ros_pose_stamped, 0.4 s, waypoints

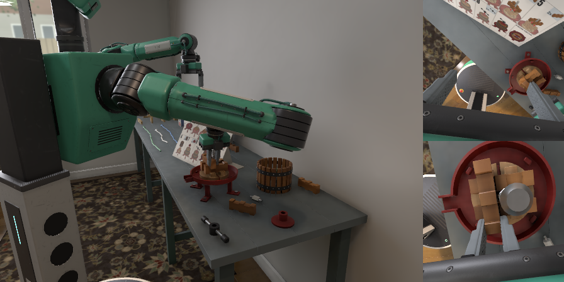R 412 -265 147, 14 20 -97, 83 -57 0, 21. L 577 -42 410, 0 0 -100, 0 -100 0, 110. Base. Camera -437 -819 512, 81 53 -27, 54 -84 -3
right_pose: {position: {x: 0.4124, y: -0.2649, z: 0.1470}, orientation: {x: -0.878, y: -0.463, z: -0.110, w: 0.057}}
right_gripper: {position: 0.0214}
left_pose: {position: {x: 0.5766, y: -0.0422, z: 0.4104}, orientation: {x: -1.000, y: -0.001, z: 0.001, w: 0.001}}
left_gripper: {position: 0.1100}
base: {forward: 0.0000, left: 0.0000, turn_left: 0.000}

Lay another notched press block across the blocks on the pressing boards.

right_pose: {position: {x: 0.4127, y: -0.2649, z: 0.1460}, orientation: {x: -0.878, y: -0.463, z: -0.111, w: 0.057}}
right_gripper: {position: 0.0364}
left_pose: {position: {x: 0.5766, y: -0.0423, z: 0.4104}, orientation: {x: -1.000, y: -0.001, z: 0.001, w: 0.001}}
base: {forward: -0.0002, left: 0.0000, turn_left: 0.000}
